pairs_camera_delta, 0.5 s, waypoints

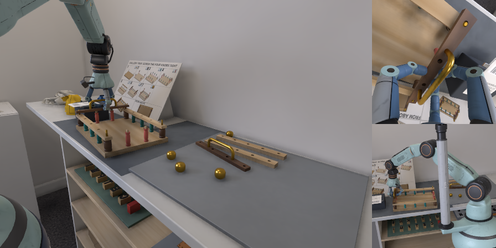R -345 -63 883, -7 94 34, -63 -30 71, 22, tips 0 -23 133, 13 11 131, -14 11 131. Base. Camera 284, 3 -95 -30

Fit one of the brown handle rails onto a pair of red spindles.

position x=+0 y=+1 z=+2 rotation rx=-0.5 ry=+0.1 rz=-0.3 grip=-15 thumb thumb_x=+0 thumb_y=+4 thumb_z=-2 index index_x=+0 index_y=-3 index_z=-1 middle middle_x=+1 middle_y=-3 middle_z=-1 | base forward=+1 left=+1 turn_left=+0.0
